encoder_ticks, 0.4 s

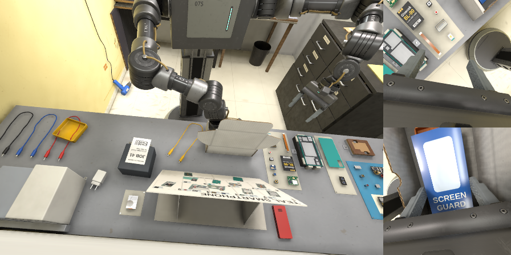R joints 83 7 -98 82 -60 -4 -97, 541 36 890, 5 34 -94, 99 -17 -1, 85. L joints 117 58 -122 108 -57 16 -103, 518 353 1030, 15 -31 -94, -91 -42 0, 84. Torso joints 771. Base. Camera 929 -205 1584, -54 12 -83, 11 99 7
2987,2130,928,2984,1371,2007,945,85,3378,2709,658,3275,1396,2230,873,84,771,0,0,2048

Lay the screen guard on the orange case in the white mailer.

2985,2130,926,2987,1374,1999,945,93,3378,2709,658,3275,1396,2230,873,84,771,0,0,2048
